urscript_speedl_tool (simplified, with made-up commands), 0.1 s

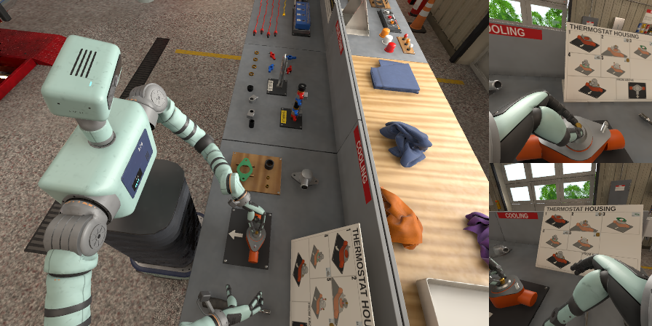R 29 803 68, 15 71 69, 98 0 -21, 81, tips 13 -10 103, 18 89 104, 3 90 105. L 80 863 274, 3 64 -76, -99 -6 -9, 2, tips 13 -28 104, 14 -47 106, 5 -38 53. Base. Camera 1758, 3 83 55, 100 -4 0

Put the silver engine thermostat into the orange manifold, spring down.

right: speedl(in_tool([0.000, 0.000, 0.000, 0.00, 0.00, 0.00]), a=5)
right: rq_move(0)
right: set_thumb([0.000, 0.000, 0.000])
right: set_index([0.000, 0.000, 0.000])
right: set_middle([0.000, 0.000, 0.000])
left: speedl(in_tool([-0.010, -0.005, 0.011, 0.00, 0.00, 0.00]), a=5)
left: rq_move(255)
left: set_thumb([0.000, 0.000, 0.000])
left: set_index([0.000, 0.000, 0.000])
left: set_middle([0.000, 0.000, 0.000])
set_base([0.000, 0.000, 0.00])
